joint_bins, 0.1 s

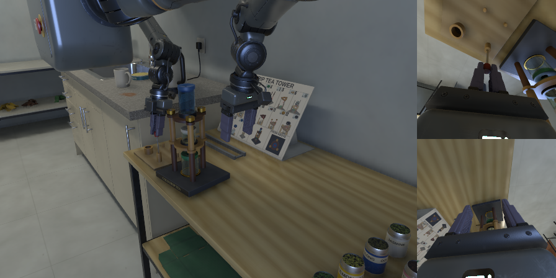R joints 108 70 -124 140 -65 -4 62, 292 -258 1008, -1 17 -98, -100 -8 0, 67. L joints 87 36 -126 127 -57 -12 15, 245 158 891, -20 -7 -98, 35 -94 -1, 16. Torso joints 500. Base. Camera -192 -880 1312, 50 78 -38, 84 -55 -2

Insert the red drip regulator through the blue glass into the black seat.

128 128 128 128 128 128 128 181 133 130 131 133 124 132 132 28 128 128 128 128
